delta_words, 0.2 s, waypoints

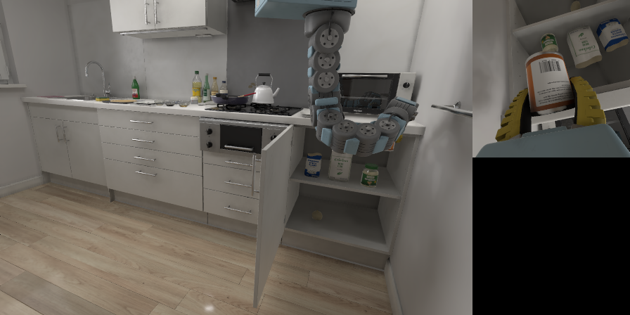R 737 240 1180, 28 65 71, -93 0 37, 65. Base. Camera 920, 1 29 96, 100 -2 0

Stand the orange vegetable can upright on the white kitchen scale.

R up 19 close 10 B500500500
